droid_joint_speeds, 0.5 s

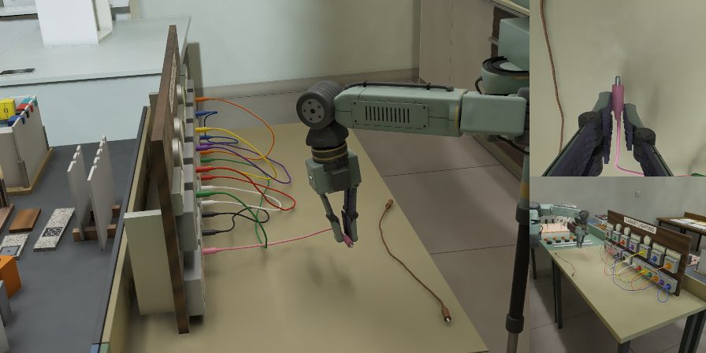R joints -79 108 85 113 -110 -96 -132, 610 170 107, -13 6 -99, 98 15 -12, 11. Torso joints 619. Base. Camera 813 1271 723, -5 -91 -41, -99 9 -7

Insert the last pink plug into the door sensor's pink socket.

[0.36, -0.03, -0.10, -0.50, 0.19, -0.14, 1.36, 1.00, 0.000, 0.000, 0.000, 0.000]
